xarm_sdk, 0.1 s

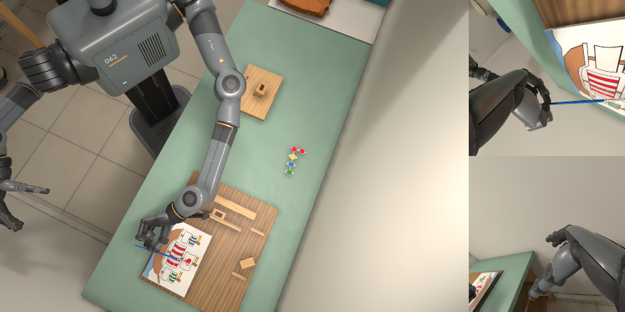R 283 -505 911, 82 29 -49, 33 -94 -1, 96, tips 17 -13 122, 29 106 124, 6 107 125, -18 107 121. L 581 -325 856, 52 -85 -6, 78 43 46, 0, tips 17 -38 107, 24 -50 109, 6 -44 69, -13 -41 61. Camera 675 -83 1654, -19 17 -97, 63 78 1
right.set_servo_cartesian([282.9, -505.1, 910.6, -179.3, -60.5, 18.9])
right.set_gripper_position(850)
right.move_thumb(16.8, -12.7, 121.9)
right.move_index(29.1, 105.9, 123.5)
right.move_middle(5.6, 107.0, 124.6)
right.move_ring(-18.0, 106.8, 121.1)
left.set_servo_cartesian([581.2, -324.5, 856.2, 97.9, 62.4, 38.1])
left.set_gripper_position(0)
left.move_thumb(17.0, -37.8, 107.1)
left.move_index(24.2, -50.1, 108.9)
left.move_middle(5.6, -43.8, 69.1)
left.move_ring(-13.3, -41.0, 61.5)

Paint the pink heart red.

right.set_servo_cartesian([282.8, -504.9, 910.8, -179.3, -60.5, 18.9])
left.set_servo_cartesian([581.0, -323.8, 861.9, 97.9, 62.5, 38.1])
left.set_gripper_position(3)
left.move_thumb(18.2, -40.8, 106.1)
left.move_index(24.1, -46.1, 105.9)
left.move_middle(5.6, -44.0, 69.3)
left.move_ring(-13.4, -40.8, 61.7)
